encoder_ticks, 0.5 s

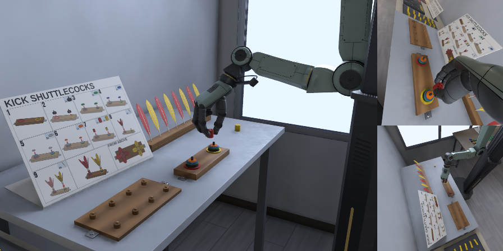R joints -29 -12 113 27 -77 -50, 346 264 936, 1 -2 -100, 20 98 -2, 12, tips 20 40 148, 32 71 149, 7 70 149, -13 51 68. Torso joints 832. Base. Camera -632 945 1344, 81 -49 -31, -52 -85 1
1719,1915,3328,2357,1174,1474,12,20,40,148,32,71,149,7,70,149,-13,51,68,832,0,0,2048

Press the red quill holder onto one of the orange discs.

1486,1936,3331,2257,1243,1698,0,23,67,137,29,57,144,7,56,142,-13,51,68,832,0,0,2048
